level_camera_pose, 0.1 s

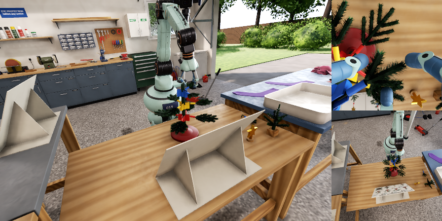R 126 246 849, 10 98 17, 99 -9 -8, 53, tips 0 -35 146, 31 17 146, -30 17 146. Base. Camera 537, -4 43 90, 100 8 0
R532562462510598517599491492053t500500500i500500500m500500500 B500500500

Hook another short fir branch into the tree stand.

R532563462509598515599492493038t500507498i491494497m509495498
